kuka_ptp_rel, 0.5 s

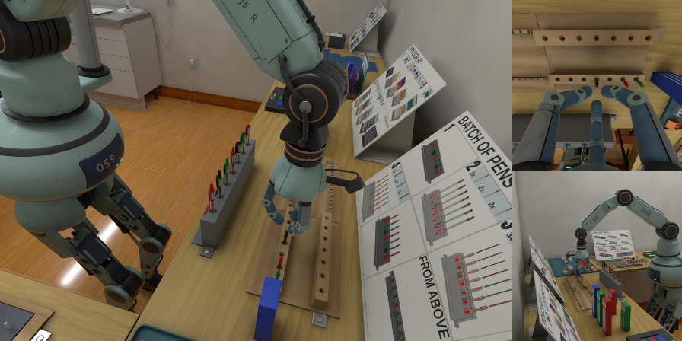R joints 10 43 85 2 45 109, 551 -104 878, 0 0 -100, -51 -86 0, 17, tips 0 -17 147, 14 8 147, -15 8 146. Torso joints 287. Base. Camera 548 -459 1270, -15 77 -62, 97 24 6

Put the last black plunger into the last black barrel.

PTP_REL {A1 -0.15, A2 2.14, A3 -0.30, A4 0.03, A5 -1.85, A6 0.08}
GRIP(17.0)
